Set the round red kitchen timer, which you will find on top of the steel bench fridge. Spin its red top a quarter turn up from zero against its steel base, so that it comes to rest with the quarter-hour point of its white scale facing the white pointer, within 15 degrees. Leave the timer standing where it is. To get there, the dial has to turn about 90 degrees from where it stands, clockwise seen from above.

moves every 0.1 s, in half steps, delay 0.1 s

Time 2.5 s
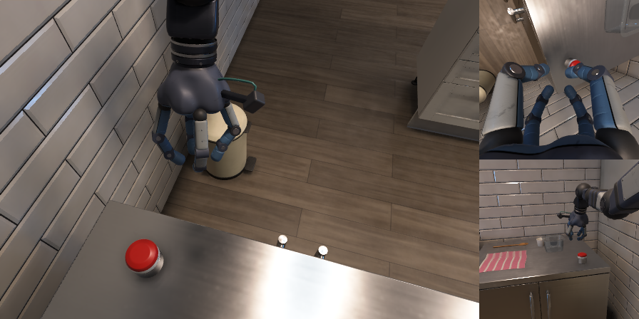C556 R479603319492592461404482477040t500468646i524500645m500524645r475500645e499553408

R451478497486560466500t500508498i493500497m500493497r507500497
R459478502487556463500t500502501i505500501m500505501r495500502
R466478507490556461500t500501501i505500502m500505502r495500502
R471476511491554459500
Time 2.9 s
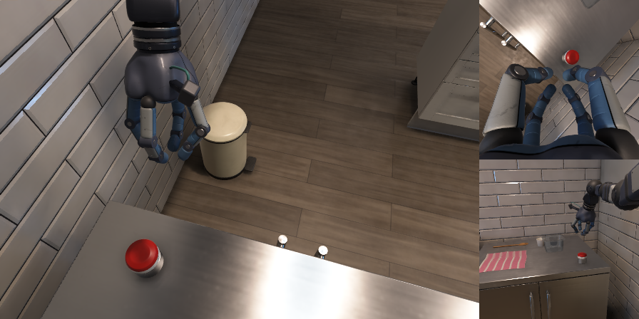C556 R469598318496589455402506521027t500475644i519500643m500519643r481500643e490547409

R478480514493546462500
R483486515497536469500
R492492510499524479500
R496496505501510490500
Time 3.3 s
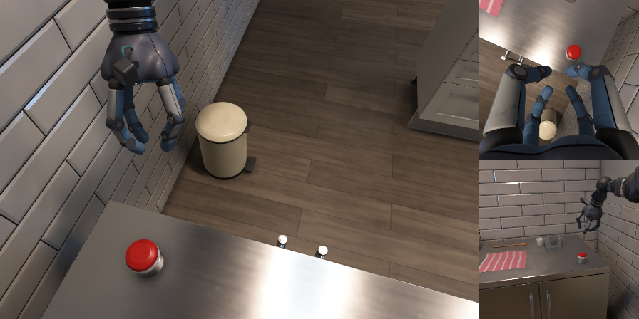C556 R464594321503587450422533553039t500472646i527500647m500527647r473500646e482542411

R501500502
hold
hold
B505498500
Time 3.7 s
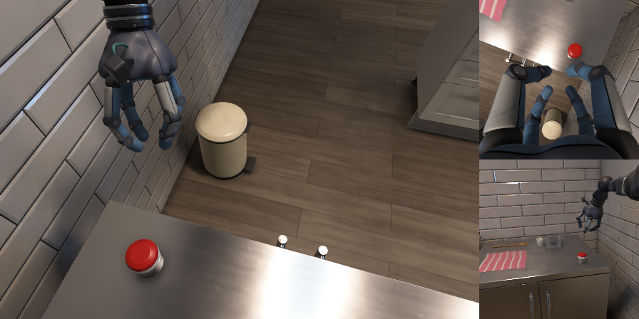C556 R464593321505587451424535555039t500472646i527500647m500527647r473500646e481540411

B517493500
B532487500
B542482500
B545481500
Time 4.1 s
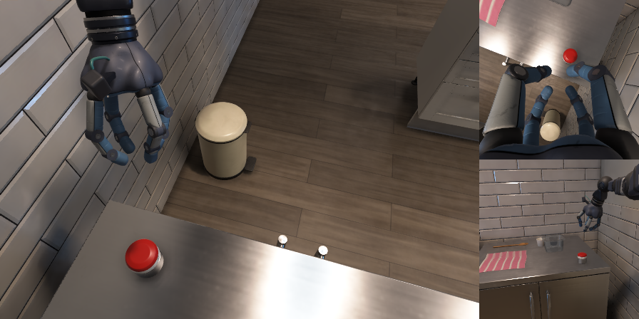C556 R458594314505587451424535555039t500472646i527500647m500527647r472500646e476540405

B539484500
B527489500
B512495500
hold
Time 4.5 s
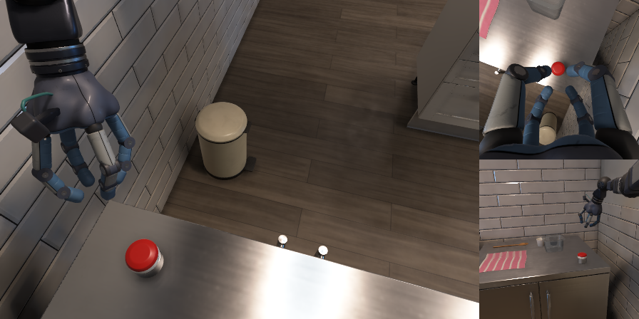C556 R448593301505587451424535555039t500472646i527500647m500527647r472500646e465540391

hold
hold
hold
hold
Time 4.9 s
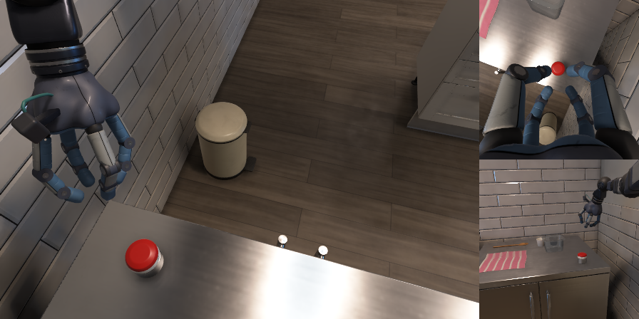C556 R448593301505587451424535555039t500472646i527500647m500527647r472500646e464540391

hold
R500506500e500506500
R500518500e500518500
R500530500e500530500
R500540500e500538500
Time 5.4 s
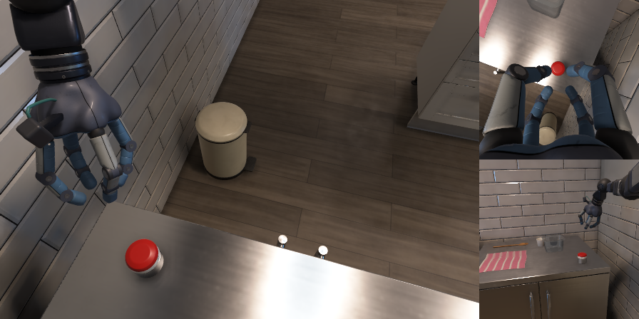C556 R448596301505587451424535555039t500472646i527500647m500527647r472500646e464542391

R500548500e501544502
R500548500e501544502
R500542500e500542500
R500542500e500544500
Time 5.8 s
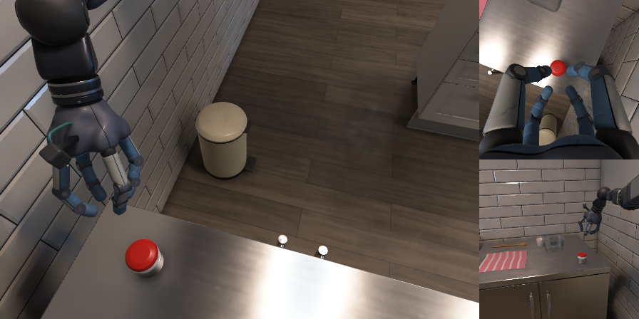C556 R448606301505587451424535554039t500472646i527500647m500527647r472500646e465551391

R500544500e500544500
R500544500e500542500
R500538500e500540500
R500538500e500540500
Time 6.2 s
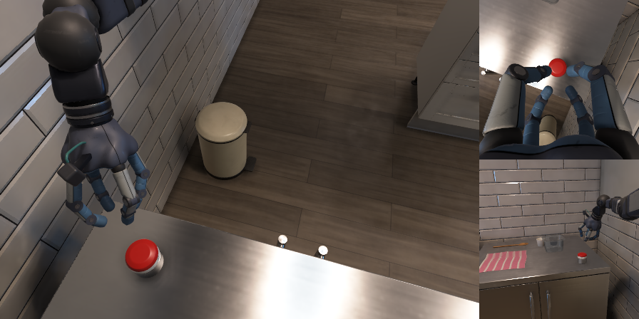C556 R448616301505587451424535555039t500472646i527500647m500527647r472500646e465560391

R500540500e500540500
R500540500e500540500
R500540500e500540500
R500538500e500538500
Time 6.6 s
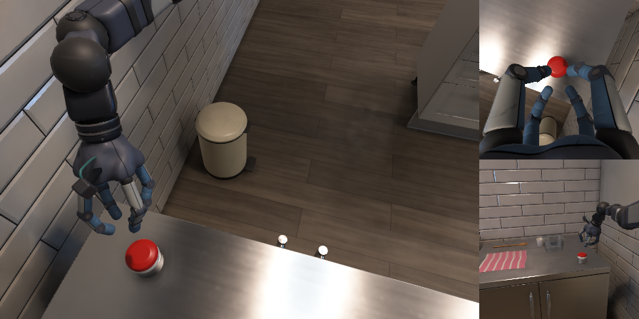C556 R448624301505587451424535555039t500472646i527500647m500527647r472500646e465569391

R500536500e500536500
R500536500e500536500
R500536500e500536500
R500530500e499534498
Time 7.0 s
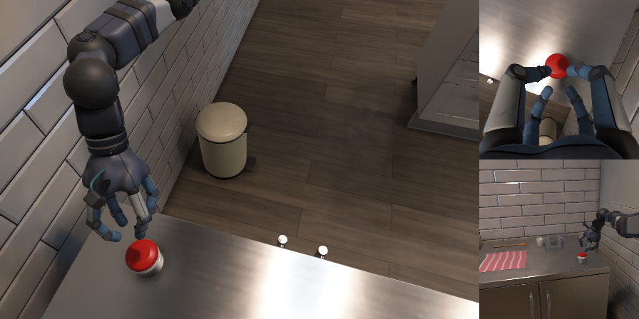C556 R448632301505587451424535555039t500472646i527500647m500527647r472500646e465577391

R500520500e497526499
hold
hold
hold
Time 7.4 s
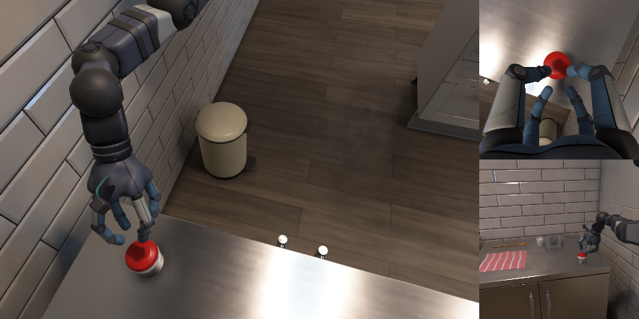C556 R448636301505587451424535555039t500472646i527500647m500527647r472500646e464583391

hold
hold
R504508488500498500500
R506516480
R507524484
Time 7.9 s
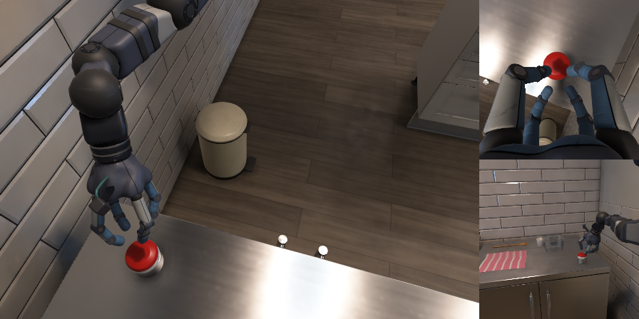C556 R448637300505587451424535554039t500472647i527500647m500527647r472500646e465582390

R501532494
R500530500
R500522500
R500516500
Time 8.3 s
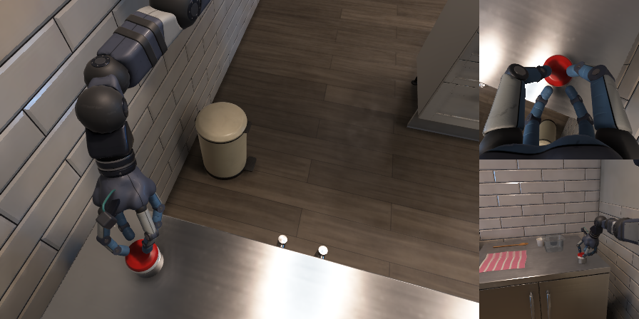C556 R449642298505587451423535554039t500472646i527500647m500527647r472500646e467581389

R500512500
R502512503
R503512505
hold
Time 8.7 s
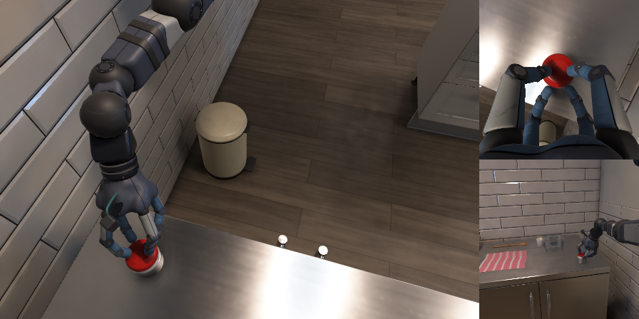C556 R449645298505587450423535554039t500472647i528500647m500527647r472500646e467583390

R503510505
hold
hold
R506520510i500501500m500497500r503500500
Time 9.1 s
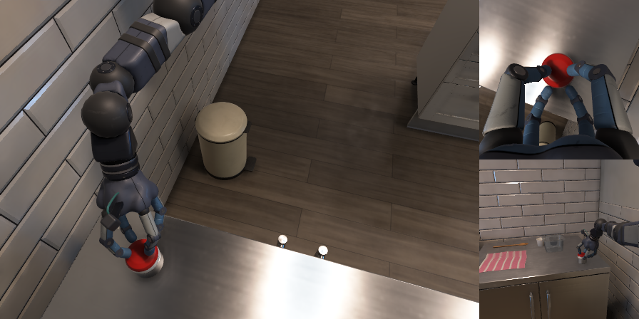C556 R449645298505586450423535554040t500472647i529499647m500527647r472500646e467585390

R508530514502500499500t500503499i496501499m500496499r504500499
R509530515502508499500t500506498i491501497m500492497r508500497
R512530516506518499500
R516528514506528499500i490501497
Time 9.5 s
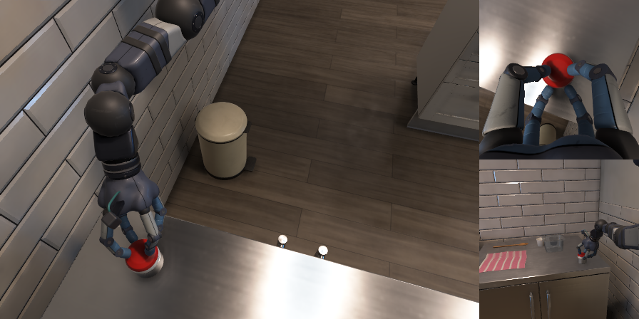C556 R449645298504585448424537553038t500471646i530499646m500525646r474500646e468590392

R516528514507534500500
R516528511509538499500
R515528509509538499500
R515528509506538499500
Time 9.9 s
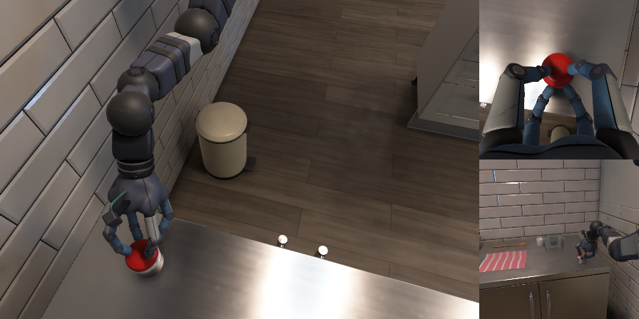C556 R450645299492585448440537571035t500471646i530498647m500522645r476501645e475600394

R515528509508538497500
R515528509508538497500
R514528508508538497500
R514528508508538497500
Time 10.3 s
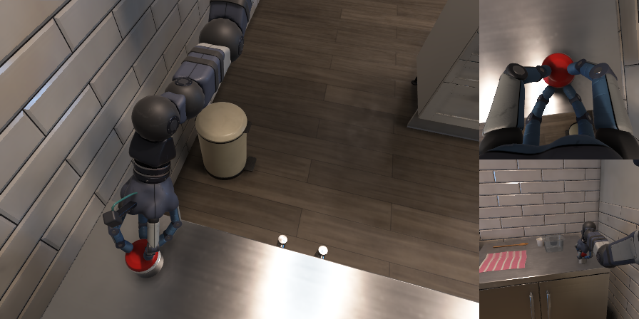C556 R452645298480585451459538583034t500471646i531498647m500522645r477501645e488603391

R513528506509536499500
R511528507508532497500
R511528510508524497500
R507528512508514497500
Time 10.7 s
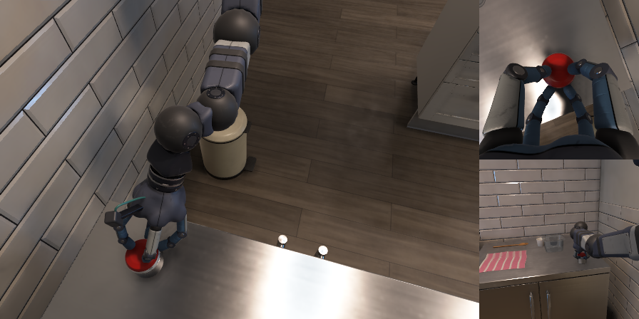C556 R453645297466585459486538591034t500472646i531498647m500522645r477501645e495593384

hold
hold
R503508508
R501490502507498496500t500504499i491502498m499500500r501499500
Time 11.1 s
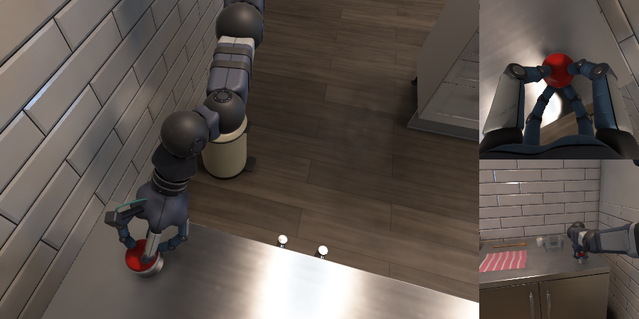C556 R453645297464585461491538592034t500472646i531498647m500522645r477501645e497590382

R497480499505488497500t500501500i497502499m500505501r496499501
R496478500503478498500t500495501i504501501m500509502r492499502
R493486504502472499500m500509502r492500502
R493492504500468500500t500496501
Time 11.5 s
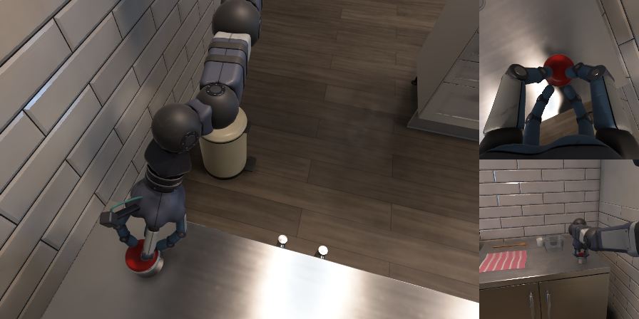C556 R453642297468586461484536592035t500473646i526500645m500525645r475500645e495588382

R490498504500466500500
R492498503500464500500
R492500503499466498500
R492502503499470498500
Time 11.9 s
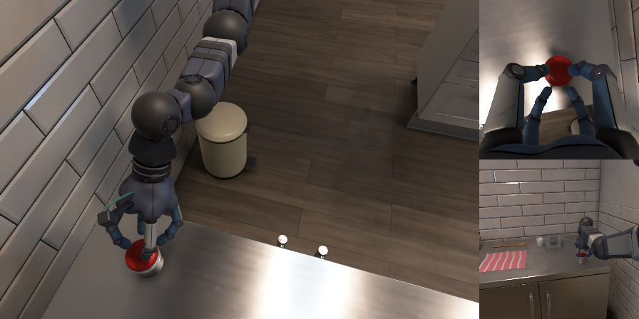C556 R452641298478587455461535585045t500470647i530500646m500530646r470500647e488597387

R491504505500470500500
R494506501499466498500
R494506499501464497500
R493508497501464497500
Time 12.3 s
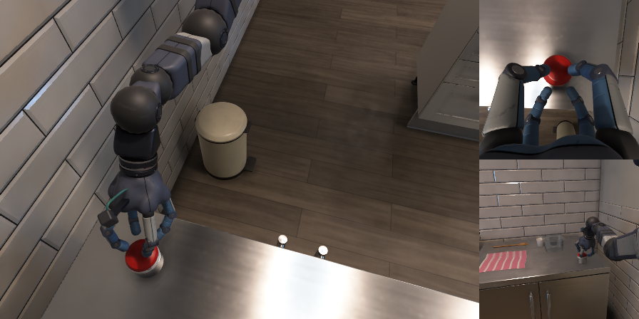C556 R450641298487587452445534576045t500470647i530500647m500531646r470500647e477597391

R495510496498468497500
R493514497499472498500
R497516499499482498500
R502518503
